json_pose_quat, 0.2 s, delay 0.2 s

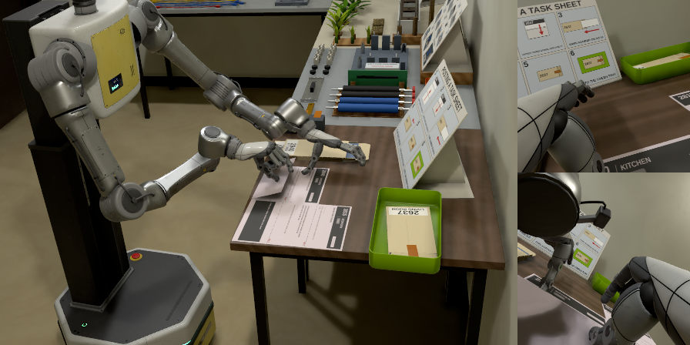R 597 25 57, 61 1 -79, 79 0 61, 23, tips 14 24 134, 16 78 135, 7 47 80, -11 44 71. L 730 119 14, 21 -40 -89, -98 -14 -17, 104, tips 6 40 114, 25 -143 112, 6 -143 112, -12 -143 108. Base. Camera 1086 -1550 1000, -29 82 -49, 95 30 -7
{"right": {"position": [0.597, 0.025, 0.057], "rotation": [0.223, 0.670, 0.670, 0.229], "gripper": 0.023, "thumb": [0.014, 0.024, 0.134], "index": [0.016, 0.078, 0.135], "middle": [0.007, 0.047, 0.080], "ring": [-0.011, 0.044, 0.071]}, "left": {"position": [0.730, 0.119, 0.014], "rotation": [0.081, 0.723, -0.650, 0.220], "gripper": 0.104, "thumb": [0.006, 0.040, 0.114], "index": [0.025, -0.143, 0.112], "middle": [0.006, -0.143, 0.112], "ring": [-0.012, -0.143, 0.108]}, "base": [0.000, 0.000, 0.000]}

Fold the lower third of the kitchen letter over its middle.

{"right": {"position": [0.585, -0.005, 0.044], "rotation": [0.101, 0.612, 0.758, 0.199], "gripper": 0.003, "thumb": [0.015, 0.033, 0.133], "index": [0.017, 0.069, 0.134], "middle": [0.007, 0.047, 0.078], "ring": [-0.011, 0.044, 0.070]}, "left": {"position": [0.730, 0.119, 0.010], "rotation": [0.076, 0.721, -0.650, 0.227], "thumb": [0.006, 0.039, 0.115], "index": [0.025, -0.142, 0.111], "middle": [0.006, -0.142, 0.112]}}
